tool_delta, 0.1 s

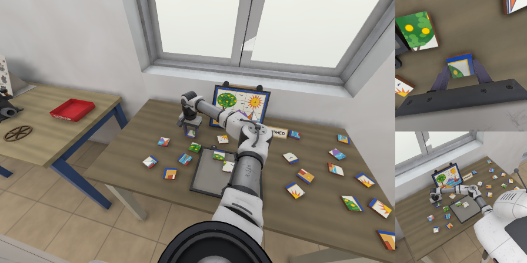R -38 615 600, 0 100 0, -93 0 36, 54. Base. Camera 634, 0 71 70, 100 0 0

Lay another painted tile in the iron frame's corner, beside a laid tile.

R500500493500500500491 B500500500
